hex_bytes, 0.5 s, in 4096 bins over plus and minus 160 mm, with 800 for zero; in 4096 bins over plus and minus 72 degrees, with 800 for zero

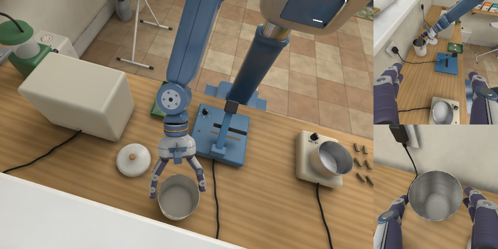R 26 536 96, 8 68 -73, -99 1 -10, 111, tips 0 -63 149, 12 65 149, -12 65 149. L 411 264 158, -73 67 12, 15 -2 99, 126, tips 0 75 145, 12 -74 147, -12 -74 147. Camera 667, 8 88 46, 100 -9 0

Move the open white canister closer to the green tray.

7FD8088F080080080000080072C7BF8008857D48008857D4800800800800800800000800800800800800800800800800
